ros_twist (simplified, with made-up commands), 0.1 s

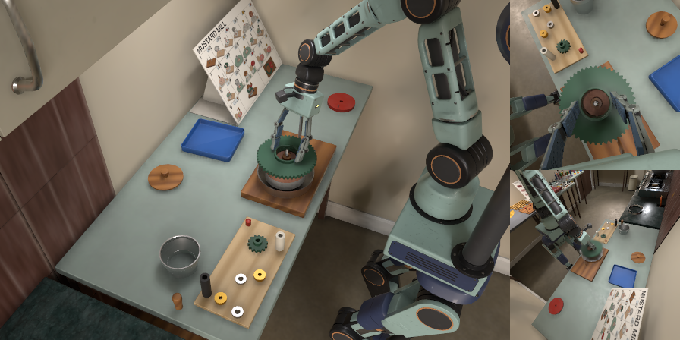R 457 2 146, 4 34 -94, 99 -11 0, 71. Base. Camera 12 888 1070, 37 -59 -72, -85 -53 0

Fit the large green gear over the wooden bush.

twist: {linear: {x: 0.004, y: 0.005, z: -0.042}, angular: {x: 0.00, y: 0.00, z: 0.00}}
gripper: {position: 0.061}
cmd_vel: {linear: {x: 0.000, y: 0.000}, angular: {z: 0.00}}
